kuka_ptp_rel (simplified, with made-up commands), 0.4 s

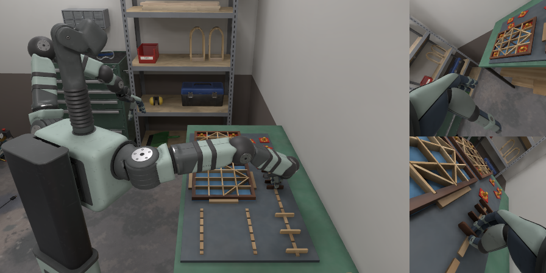R joints 100 44 0 45 -35 -34 -49, 583 -479 29, 0 0 -100, 87 50 0, 5, tips 13 32 102, 20 49 104, 5 50 104, -8 34 51. L joints 161 24 27 124 35 -4 -6, 483 183 253, 0 0 -100, -100 0 0, 81, tips 13 10 103, 18 -89 104, 3 -89 105, -11 -90 102. Torso joints 710. Base. Camera -457 -706 834, 76 43 -48, 49 -87 1

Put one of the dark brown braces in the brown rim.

R: PTP_REL {A1 0.62, A2 -0.05, A3 -0.44, A4 0.49, A5 0.02, A6 0.06, A7 0.01}
R: GRIP(4.4)
R: SET_ring({ring_x 0.1, ring_y 0.5, ring_z -2.0})
